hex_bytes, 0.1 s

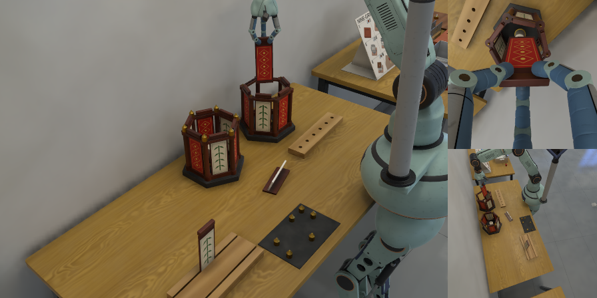R 112 656 1544, 1 100 4, -86 -1 51, 21, tips 0 -20 147, 19 11 148, -11 7 147. Base. Camera 1069, -3 59 81, 100 4 0

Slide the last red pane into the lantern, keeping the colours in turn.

6E685F83B80D7FD872F4D800800800800800800800800800800800800
